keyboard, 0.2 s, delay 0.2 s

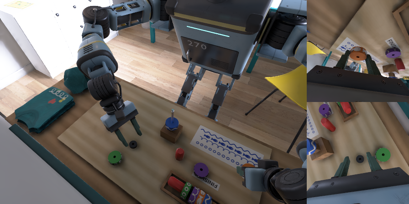R -99 543 307, 33 87 -36, -74 1 -67, 51. L 267 536 182, 3 86 50, -100 0 6, 48. Base. Camera 1416, -3 75 66, 100 4 0

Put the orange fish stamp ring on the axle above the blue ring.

L> a37 r21 w23 x10
